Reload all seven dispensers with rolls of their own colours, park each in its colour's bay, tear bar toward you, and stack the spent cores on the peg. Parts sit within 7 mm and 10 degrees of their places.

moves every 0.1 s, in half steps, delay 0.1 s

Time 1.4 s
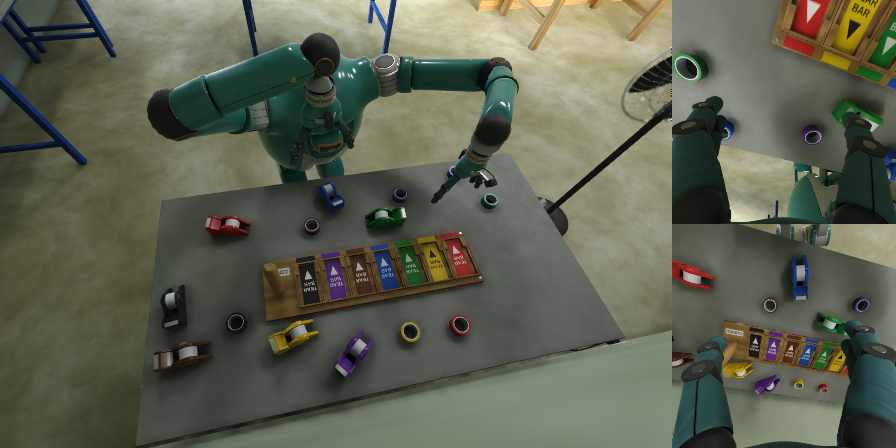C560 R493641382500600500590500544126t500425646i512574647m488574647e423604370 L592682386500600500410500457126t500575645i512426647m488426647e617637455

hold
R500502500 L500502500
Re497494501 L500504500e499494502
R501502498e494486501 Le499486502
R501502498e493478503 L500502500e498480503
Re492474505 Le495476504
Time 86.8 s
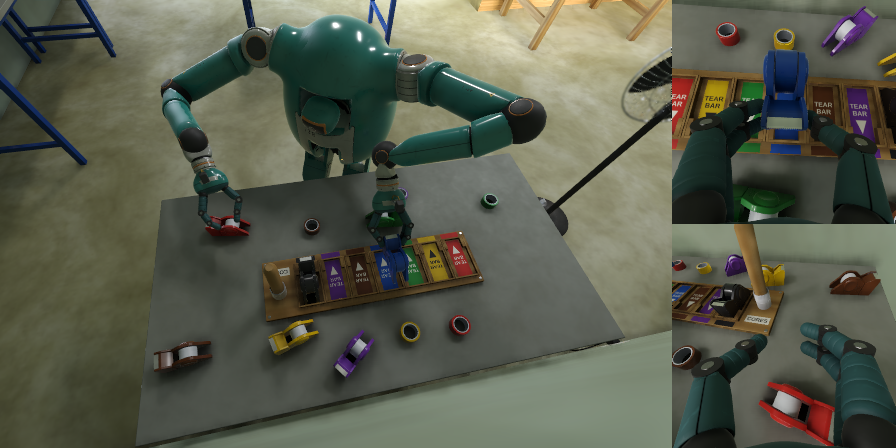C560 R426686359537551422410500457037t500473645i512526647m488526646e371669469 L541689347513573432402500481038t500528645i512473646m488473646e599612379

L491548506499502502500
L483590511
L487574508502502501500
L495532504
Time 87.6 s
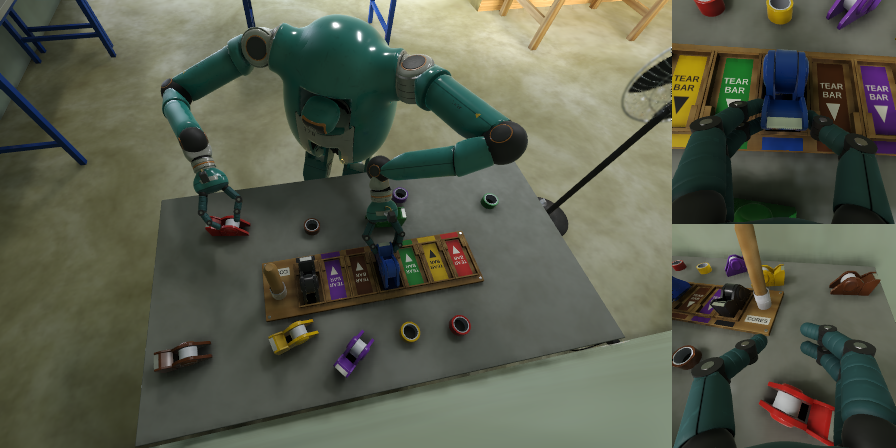C560 R426686359537551422410500457037t500473645i512526647m488526646e371669470 L539705348511573433402499482038t500528645i512473646m488472646e593623373

L500510500t500502500i500498500m500498500
Lt500502500i500497500m500498500
hold
Li500499500m500499500
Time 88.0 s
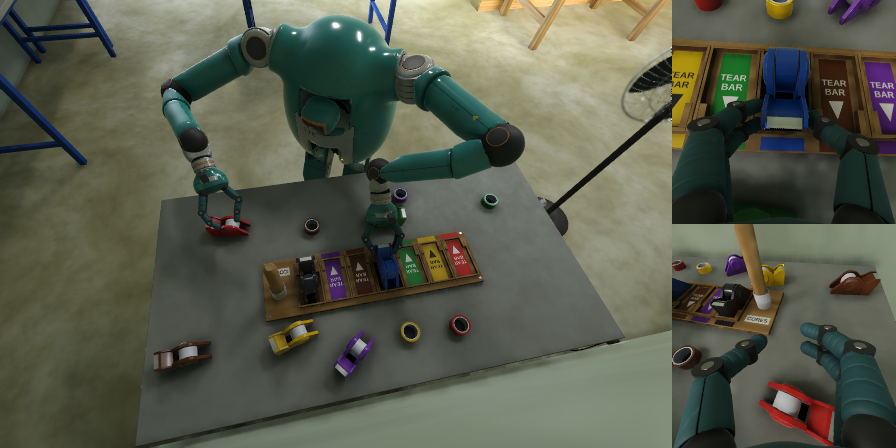C560 R426686359537551422410500457037t500473645i512526647m488526646e371669470 L538707348511573433402499482044t500531646i512469646m488470646e592624372

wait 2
L501498498t500501500
Li500499500
Lm500499501
L500498500
hold
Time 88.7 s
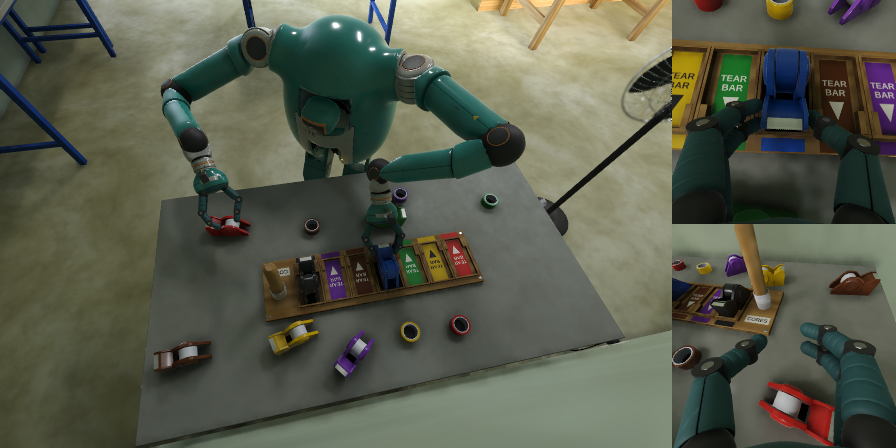C560 R426686359537551422410500457037t500473645i512526647m488526646e371669470 L539707348511573433402499482046t500532646i512469646m488469646e593624372

hold
L499486513
L496472524
L495468523502498501500
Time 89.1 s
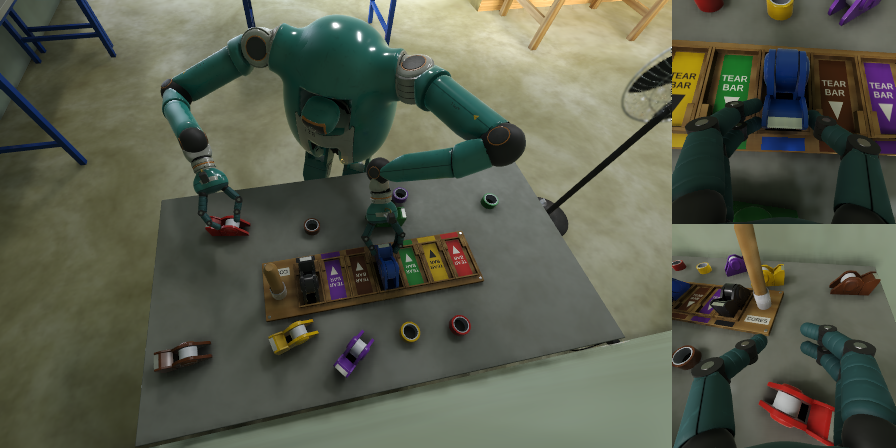C560 R426686359537551422410500457037t500473645i512526647m488526646e371669469 L538705350511573433402499482046t500532646i512469646m488468647e593622373

L491472518503498502500e490466501
L491474513505498503500e461422501
L495474492513488506500t500508500i500492500m500493500e465406510
L495474456528476511500e501430524
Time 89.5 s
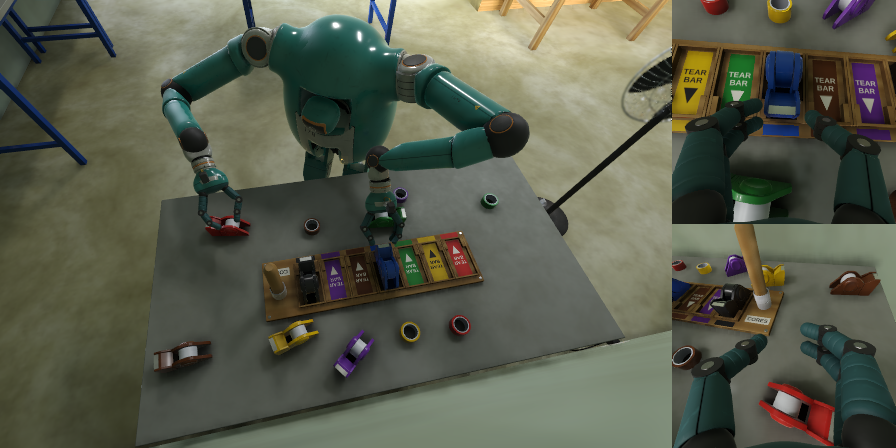C560 R427686359537551422410500457037t500473645i512526647m488526646e371669470 L537699353511575434402497481046t500532646i512469646m488468647e589614373

L491478430541466517500e524472522
L487478413545460519500e516498508
L484482406547454519500i500499500m500498500
L479490410544450521500
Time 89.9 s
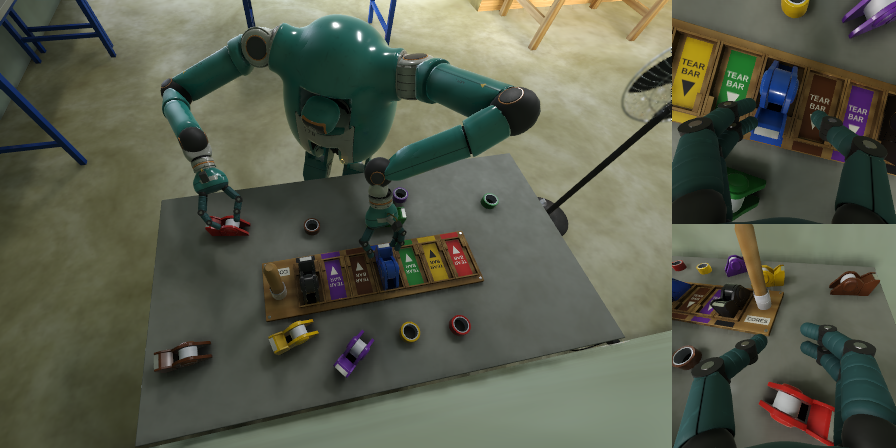C560 R427686359537551422410500457037t500473645i512526647m488526646e371669470 L535694340514590459409495458061t500540646i512461646m488462647e591605377

L477490414535444523500
L477500421526438526500
L475510429516432530500
L473514435507428533500
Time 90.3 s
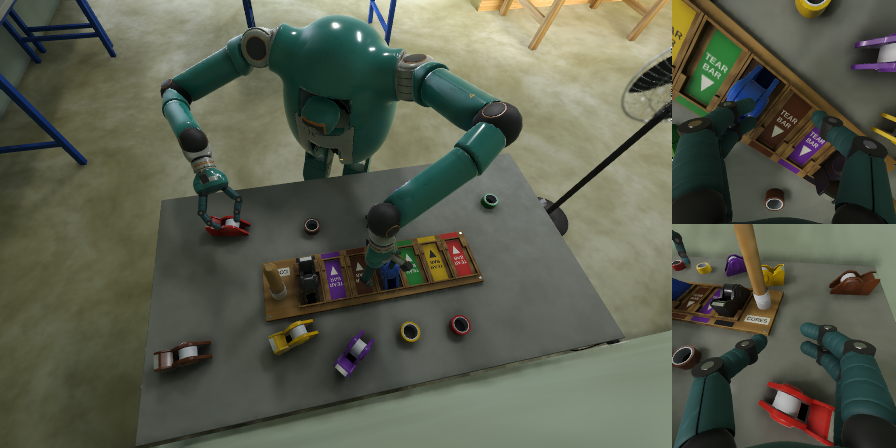C560 R426686359537551422410500457037t500473645i512526647m488526646e371669469 L529693321504600493440497420062t500540646i512461646m488461647e580613370

L472514441498430537500
L474512448491432539500e512516500
L477510451488432540500
L477506451486434541500
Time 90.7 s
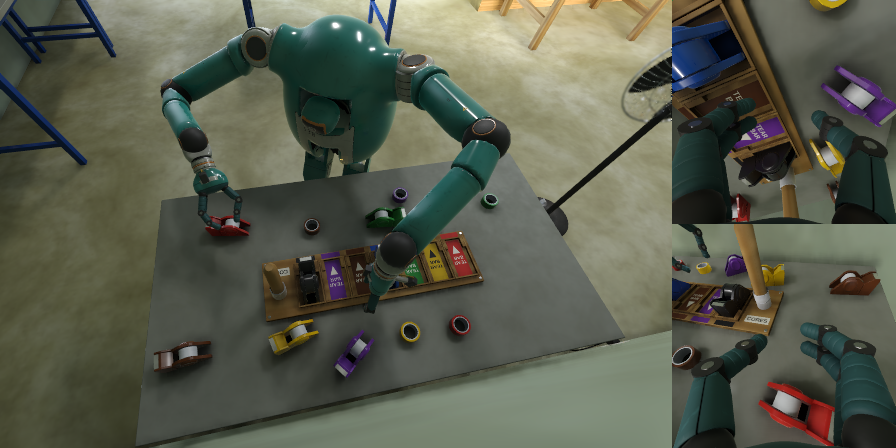C560 R426686359537551422410500457037t500473645i512526647m488526646e371669470 L523696310484598491484488402062t500540646i512461646m488461647e580617369

L477508447486438541500
L479502434489438543500
L480500425491438544500
L481500416494442542500
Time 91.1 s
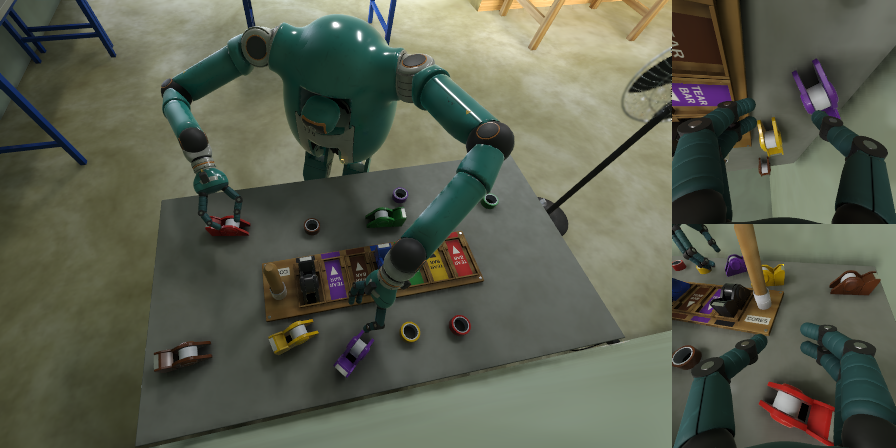C560 R426686359537551422410500457037t500473645i512526647m488526646e372669470 L517697294462586466543484411062t500540646i512461646m488461647e583622369

L483498415498448539500
L487498432498460532500
L493498455498474522500
L498498477498488511500
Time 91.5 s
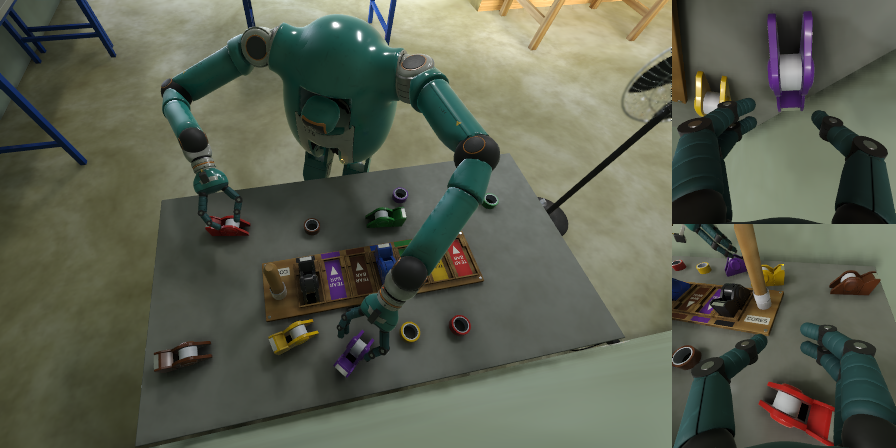C560 R426686359537551422410500457037t500473645i512526647m488526646e372669470 L514696278456575450573498432062t500540646i512461646m488461647e577628366

hold
hold
hold
hold
L494516494
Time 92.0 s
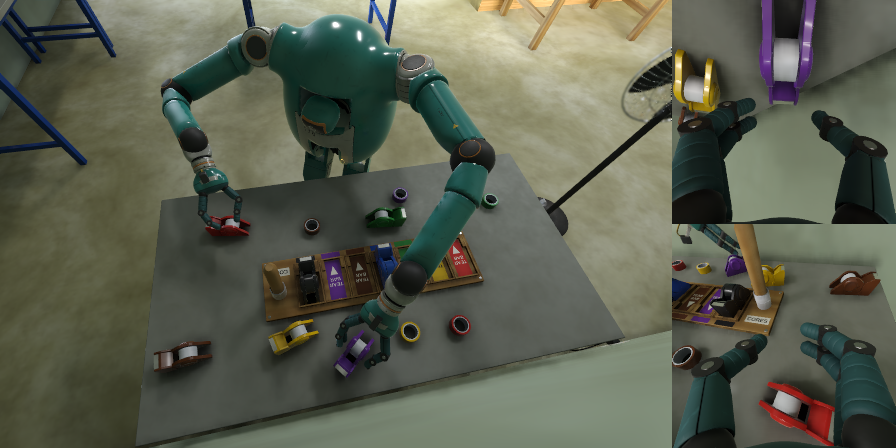C560 R426686359537551422410500457037t500473645i512526647m488526646e372669470 L514696276455573448575500434062t500540646i512461646m488461647e577629366

L487534487
L481548481
L479548474t500496500i500504500m500504500
L479542477t500488500i500512500m500512500
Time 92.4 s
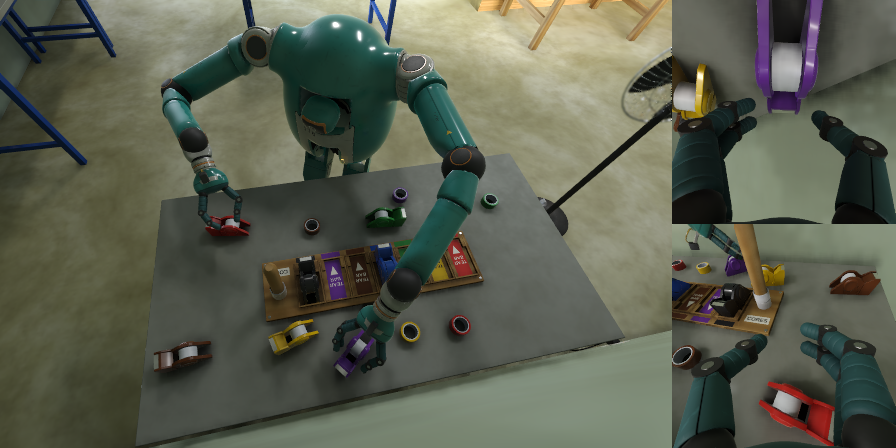C560 R426686359537551422410500457037t500473645i512526647m488526646e372669470 L511704273455573449575500434062t500540646i512461646m488461647e570638365

L481532481500498500500t500488500i500512500m500512500
L490516489t500488500i500512500m500512500
Lt500496499i500503500m500504499
Lt500488496i500508498m500509497
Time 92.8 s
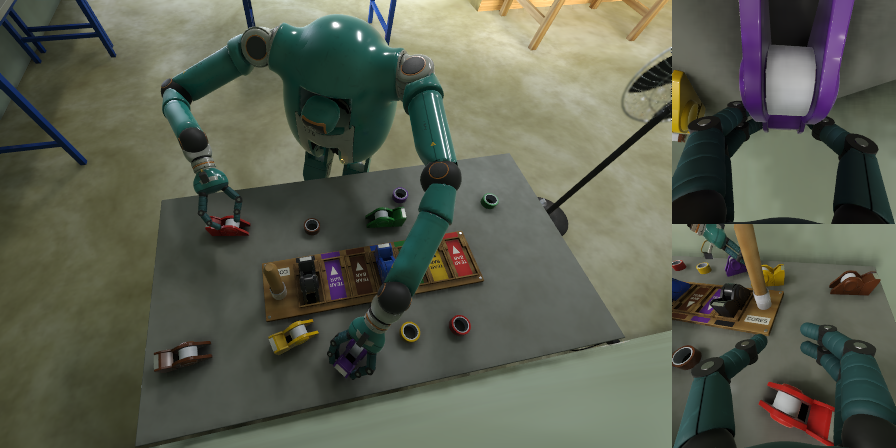C560 R426686359537551422410500457037t500473645i512526647m488526646e372669470 L508709269455573448576500435041t500530646i512471647m488471647e564644364

Lt500479492i500515495m500516495
Lt500476491i500518494m500518494
Lt500475491i500519494m500520494
L500490500
L500470500
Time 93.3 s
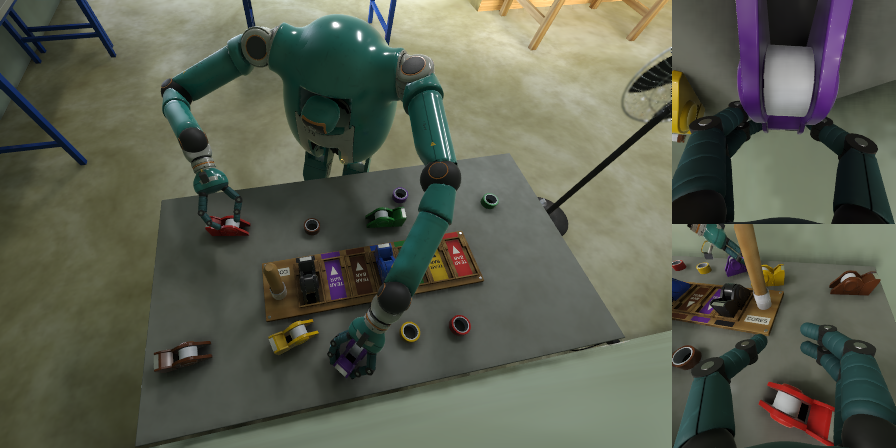C560 R426686359537551422410500457037t500473645i512526647m488526646e372669470 L508709270455573448576500435038t500528645i512472646m488472646e564643364

L503442507500502500500
L504420519501506498500
L507406533501510498500
L509396544503512499500
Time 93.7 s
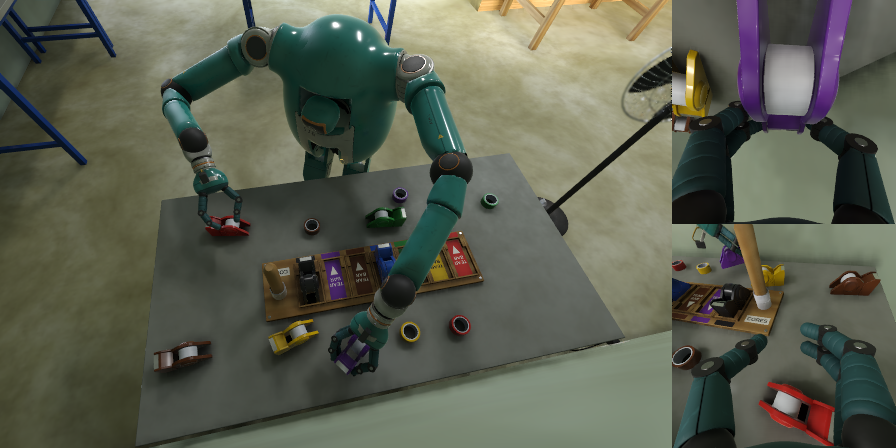C560 R426686359537551422410500457037t500473645i512526647m488526646e372669470 L508695272455574450574500433038t500528645i512472646m488472646e572630365

L516398560503514499500
L518410579501516498500
L522436595503516499500
L525462609502516501500
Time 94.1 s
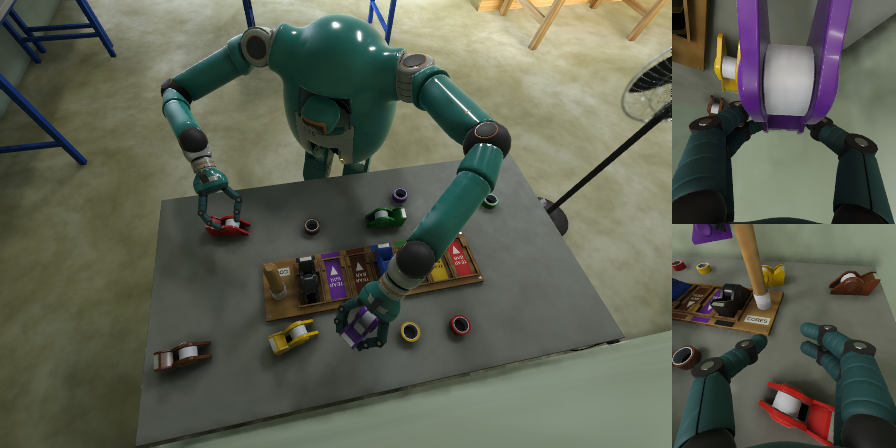C560 R426686359537551422410500457037t500473645i512526647m488526646e372669470 L511677285451574454568499426038t500528645i512472646m488472646e584618370

L526484617502516501500e581460555
L524494621502516501500
L525498623502516501500
L526500622502516501500
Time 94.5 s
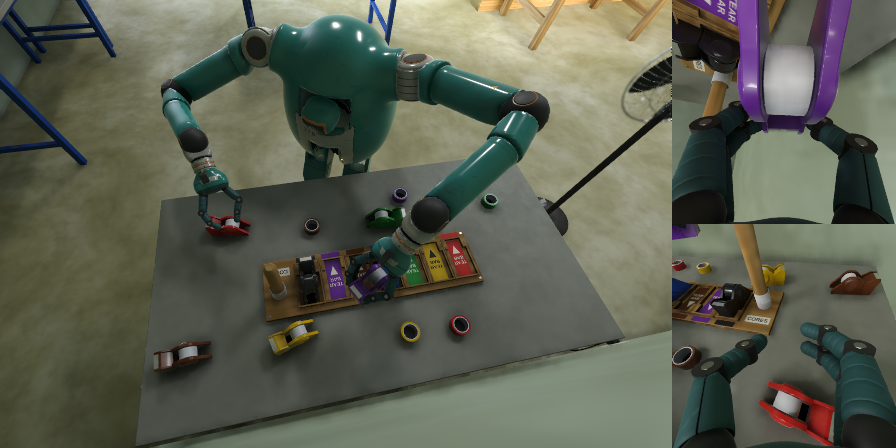C560 R426686359537551422410500457037t500473645i512526647m488526646e371669470 L517671310446574460559500419038t500528645i512472646m488472646e601609382

L526502622502514501500
L527504620500514500500
L525512619500516500500
L524524613502516501500
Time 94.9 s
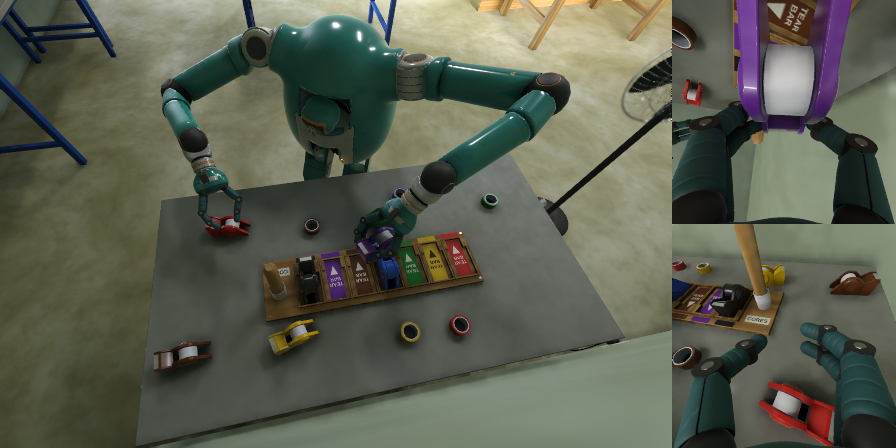C560 R426686359537551422410500457037t500473645i512526647m488526646e371669470 L523672340441574467549499413038t500528645i512472646m488472646e620609400

L520528594502512501500
L514524566502508501500
L507518540502506501500
hold
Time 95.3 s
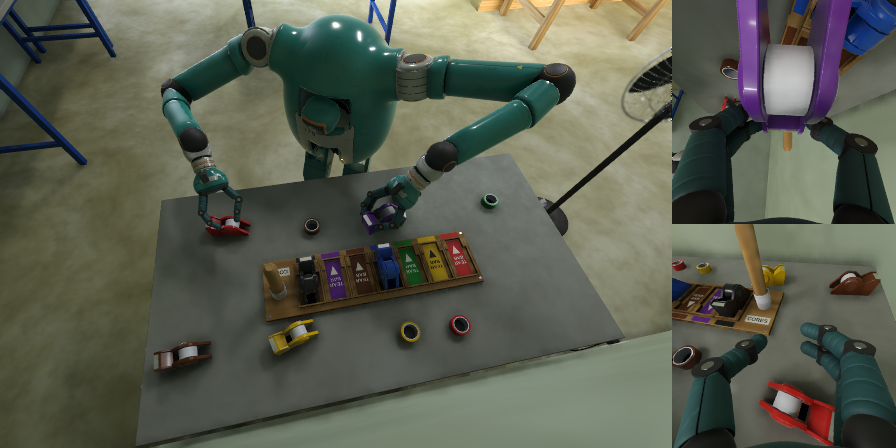C560 R426686359537551422410500457037t500473645i512526647m488526646e371669470 L527677358438573472542500409038t500528645i512472646m488472646e626611409

hold
hold
hold
B499500501
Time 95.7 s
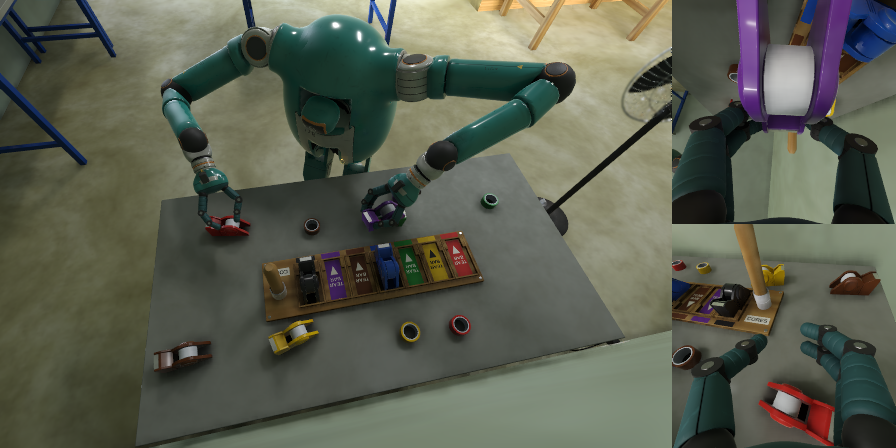C560 R426686359537551422410500457037t500473645i512526647m488526646e371669470 L527678359438573472541501409038t500528645i512472646m488472646e626611409

B496503506
B491509516
B484515527
B477520538
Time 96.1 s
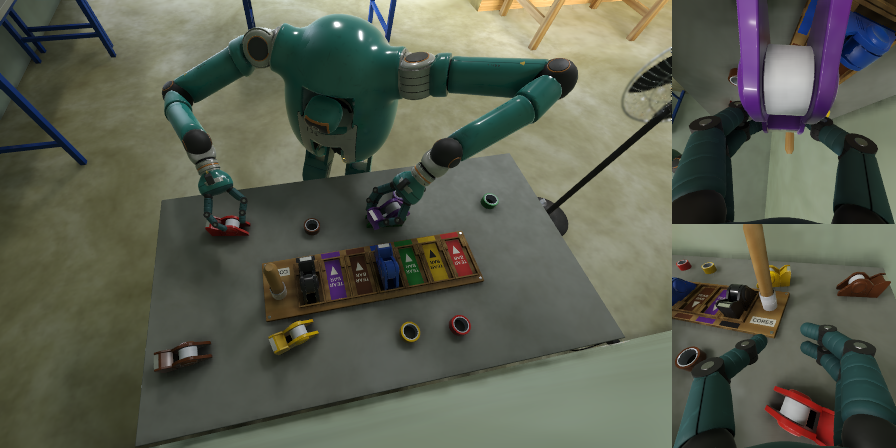C560 R436687357541551424412500453037t500473645i512526647m488526646e376669466 L536678362439573470545501411038t500528645i512472646m488472646e633611417

B471525547
B466528554
B463531559
B461532562
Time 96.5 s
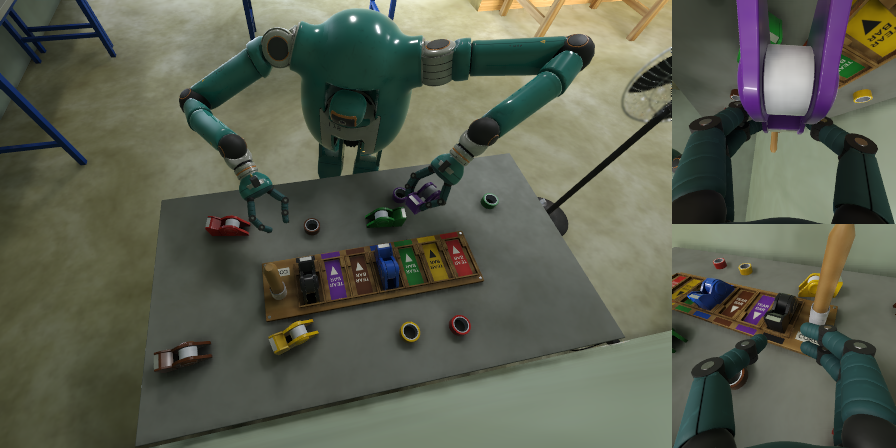C560 R471686358552551432420500439037t500473645i512526647m488526646e395669456 L569678379445573460559501419038t500528645i512472646m488472646e656611448

B461532563
B462531562
B465529557
B468527552
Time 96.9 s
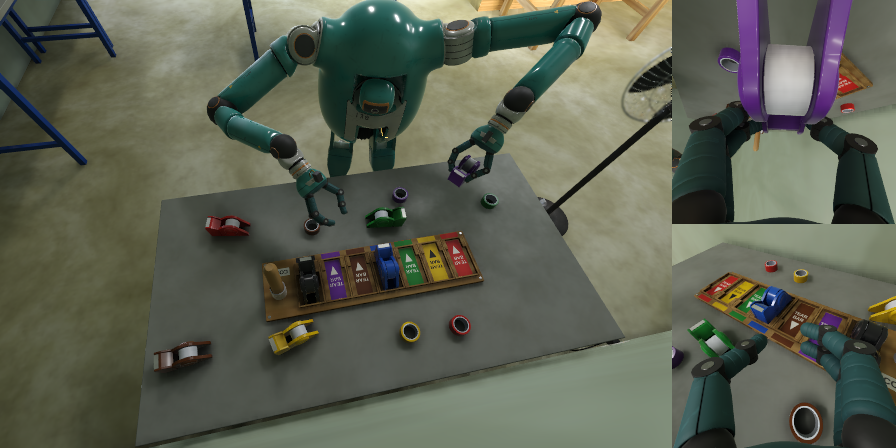C560 R511686367564551442433500426037t500473645i512526647m488526646e418669448 L604678405453573451573501431038t500528645i512472646m488472646e676611489

B472524545
B478519536
B485513525
B492507514
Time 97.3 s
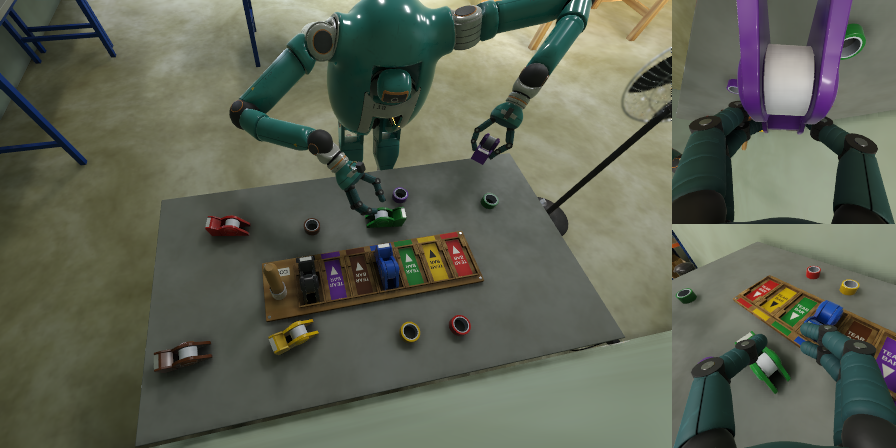C560 R533686375569551449441500419037t500473645i512526647m488526646e430669445 L621678423458573446580501440038t500528645i512472646m488472646e683611511

L496500495501500498500
hold
hold
hold
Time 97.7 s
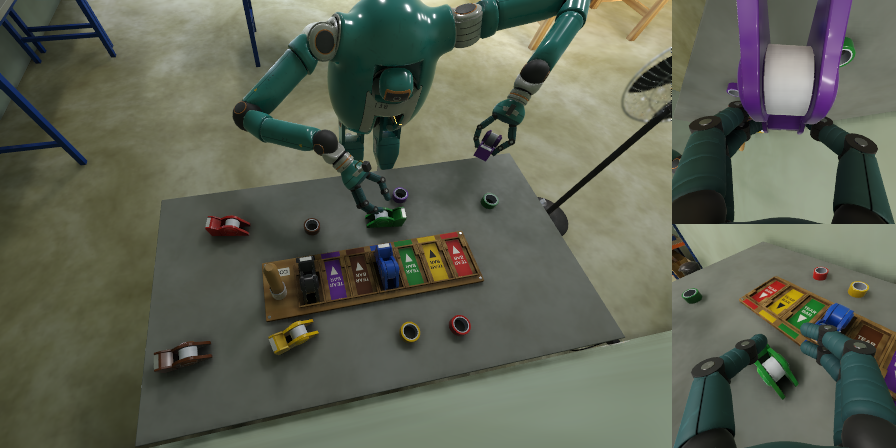C560 R535686375570551451442500418037t500473645i512526647m488526646e433669445 L623678425460573445581500441038t500528645i512472646m488472646e684611517

hold
L492514495501512498500
L483530486503524495500
L472548477506540494500
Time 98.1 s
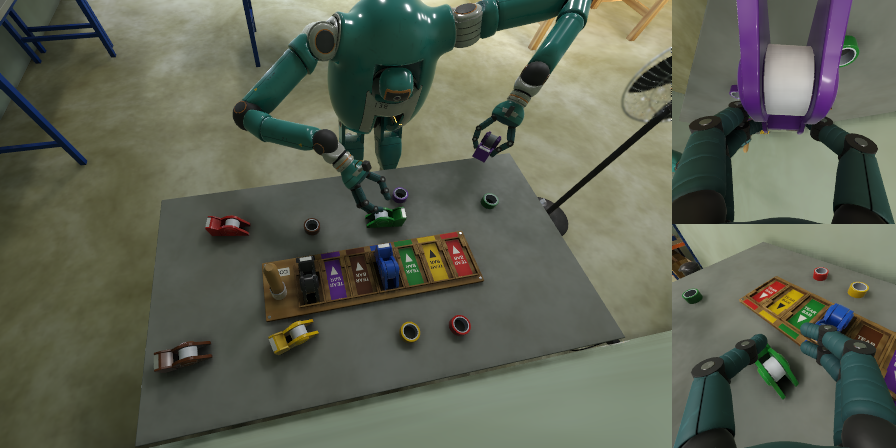C560 R535686375570551450442500418037t500473645i512526647m488526646e433669445 L621681424456575450575500434038t500528645i512472646m488472646e684611512

L464564472505554496500
L460574467501562498500
L457576467499564502500e486564393
L460570474497556505500
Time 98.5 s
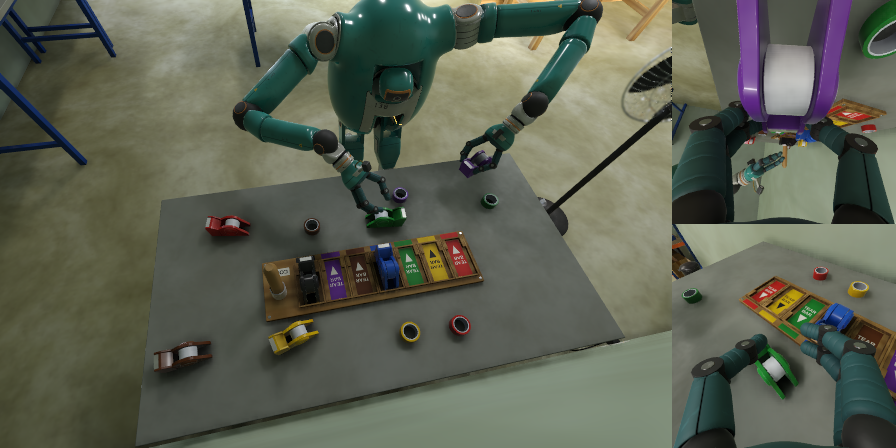C560 R535686375570551450442500418037t500473645i512526647m488526646e433669445 L613694418442576472545501411038t500528645i512472646m488472646e683615495

L470564480495542508500t500480494i500516496m500516496
L482554488497526505500t500492498i500506499m500506499
L493544496499510502500t500501500i500499500m500499500
L500526500t500502500i500498500m500498500
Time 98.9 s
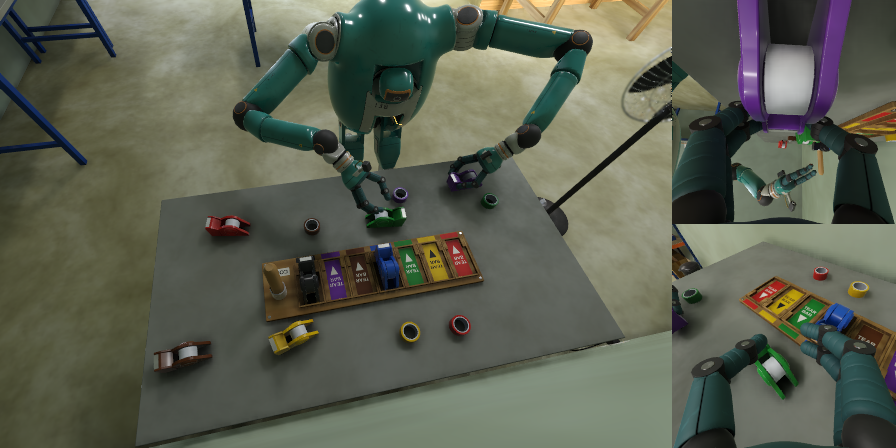C560 R536686375570551450443500418037t500473645i512526647m488526646e433669445 L607708415433573488519501402040t500529645i512471647m488471647e680631479

Lt500503500i500497500m500497500
Lt500504500i500496500m500496500
L500500500t500505500i500495500m500495500
hold
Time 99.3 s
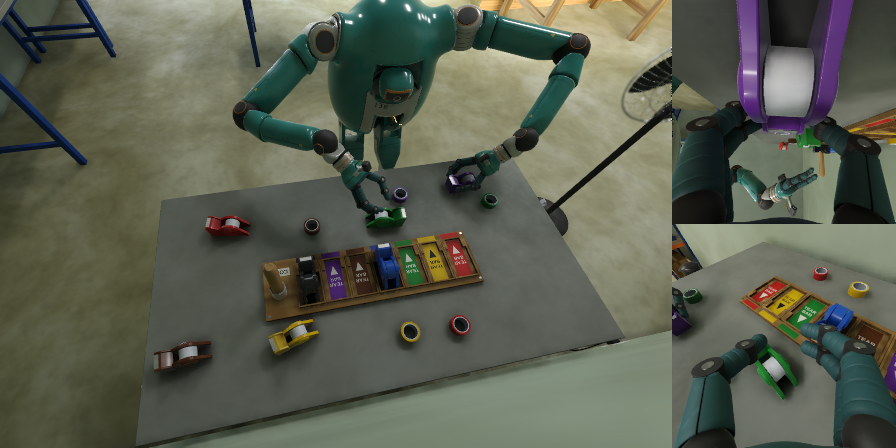C560 R535686375570551451443500418037t500473645i512526647m488526646e433669445 L607709415433573487519500402047t500532645i512468646m488468647e680631479

hold
Lm500499500
L498500499
hold
hold
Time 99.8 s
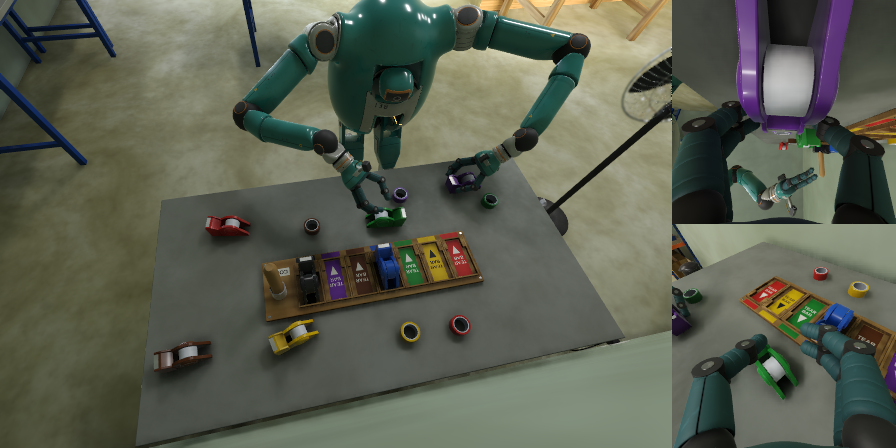C560 R535686375570551451443500418037t500473645i512526647m488526646e433669445 L607709415433573487519500402053t500535645i512465646m488465647e680631479

hold
L498498499503502485500
L496498500506502468500
L490496501511500450500
L488498500514500435500
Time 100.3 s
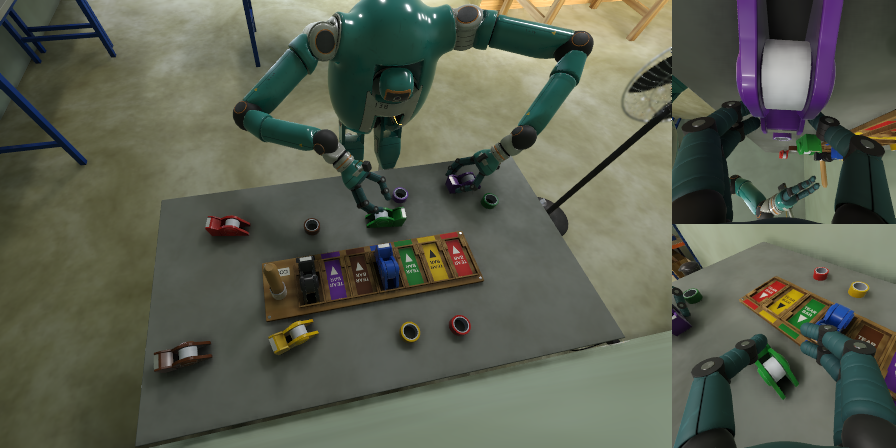C560 R536686375570551450443500418037t500473645i512526647m488526646e433669445 L607709415445583490519501402053t500535645i512465646m488465647e675623472

L491496496514502423500
L491498496515500419500
L491498496514500416500e352446397
L489500498515500414500
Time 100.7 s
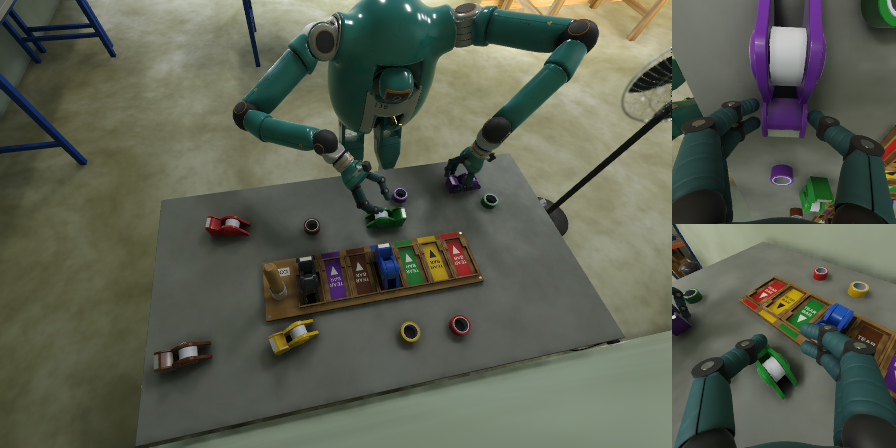C560 R536686375570551450442500418037t500473645i512526647m488526646e433669445 L606709415499600500518500402053t500535645i512465646m488465647e650608451

L488500497514500416500
L488504500515500422500
L490504501511500438500
L493504500508500458500t500497500i500503500m500503500
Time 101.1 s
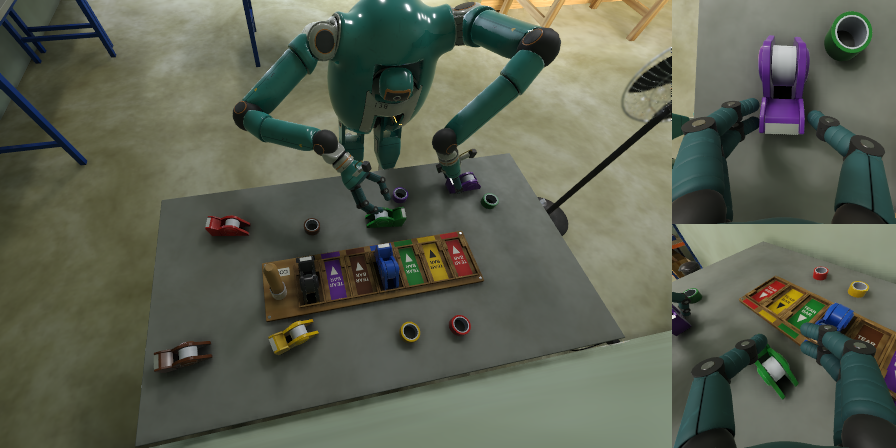C560 R535686375570551451442500418037t500473645i512526647m488526646e433669445 L605709414551586509518500402053t500535645i512465646m488465647e623610438

L496502502505500477500t500489500i500512500m500512500
Lt500495500i500504500m500504500
Lt500499500
Lt500495499i500504499m500504499
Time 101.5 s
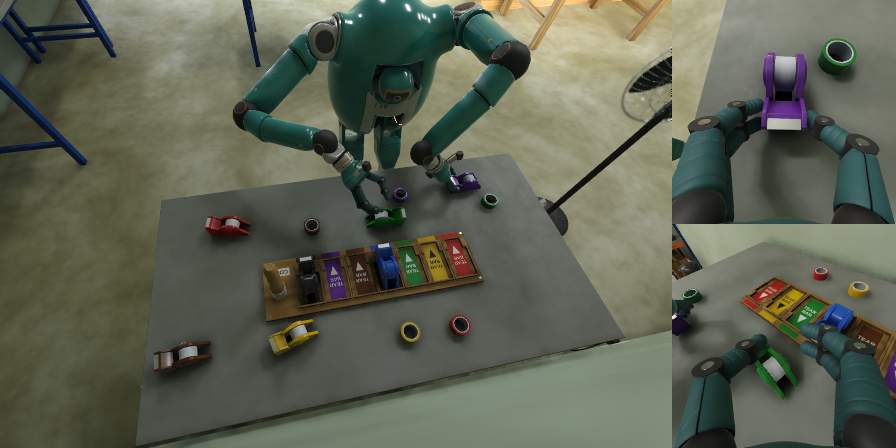C560 R536686375570551451443500418037t500473645i512526647m488526646e433669445 L605709415567573513518500402042t500530645i512470647m488471647e611615435

Lt500485496i500512497m500513497
Lt500476492i500519495m500519495
Lt500476491i500519494m500519494
Lt500475491i500520494m500520494
hold
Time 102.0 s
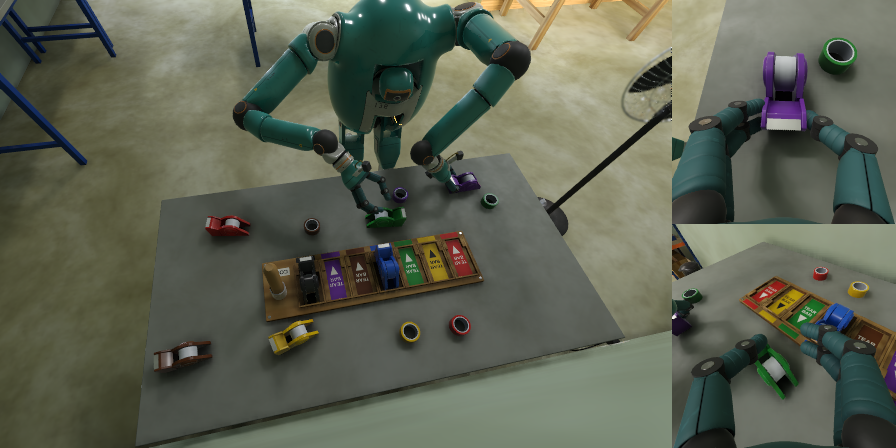C560 R535686375570551451443500418037t500473645i512526647m488526646e433669445 L605709415567573513518500402038t500528645i512472646m488472646e611615435

hold
L500480500
L493460503501504503500
L472444513505516510500
L450438525511528519500
